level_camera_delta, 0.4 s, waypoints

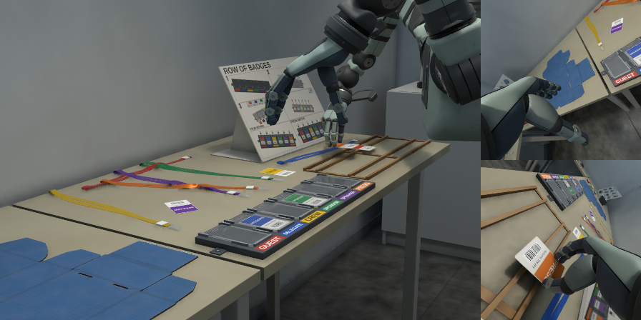R 268 380 1734, 0 100 -1, -56 -1 -83, 39, tips 12 11 105, 20 62 105, 6 64 105, -8 36 47. L 95 156 882, 0 100 0, 98 0 -21, 81, tips 13 10 103, 18 -89 104, 3 -90 105, -11 -90 102. Base. Camera 427, 0 24 97, 100 2 0

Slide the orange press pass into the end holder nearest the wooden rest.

R421495355502501504485t501512498i499495499m500494499r500500500 L499501499500500500500 B500500500
